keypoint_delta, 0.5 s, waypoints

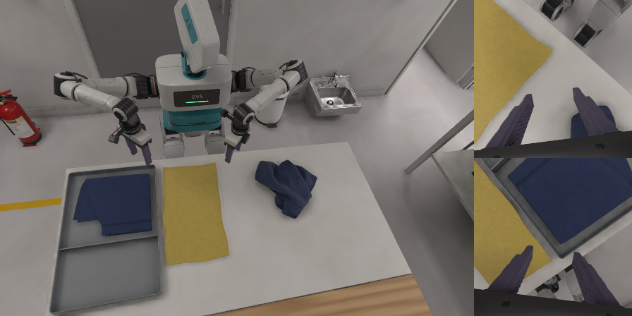R -276 987 645, 4 100 -4, -82 5 58, 69. L 93 1032 716, -5 100 0, 51 3 86, 70. Base. Camera 1194, 9 83 56, 99 -11 0

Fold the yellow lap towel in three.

R539579528473502509551496519 L449544519455498486530500510
